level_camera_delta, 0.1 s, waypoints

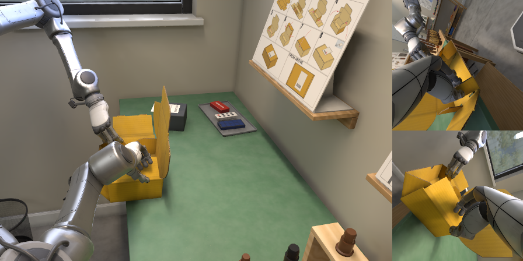R -136 591 754, 40 85 33, -28 -23 93, 36, tips 14 25 134, 25 77 136, 6 77 135, -11 77 131. L -269 626 961, 46 88 8, -19 0 98, 2, tips 16 -38 135, 25 -56 136, 7 -56 135, -11 -56 132. Base. Camera 1495, 2 51 86, 100 -3 0

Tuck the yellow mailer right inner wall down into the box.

R500501499500500500501t500500500i501502501m500500500 L501501499500500500498t501492498i499502498m500498499r500504499 B500500500
